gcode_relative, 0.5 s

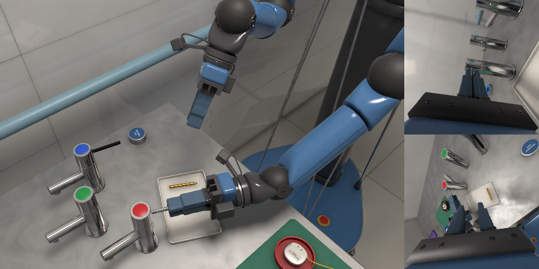R 558 -93 216, 58 7 -81, -62 -61 -49, 30. L 699 -14 122, 86 -50 0, 0 0 -100, 7. Camera 947 293 777, -49 -46 -74, -69 72 1

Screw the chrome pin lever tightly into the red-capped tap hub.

T2 G91 G1 X0.0 Y-0.1 Z-0.1 A44.3 B-22.0 C-8.8 S0.0
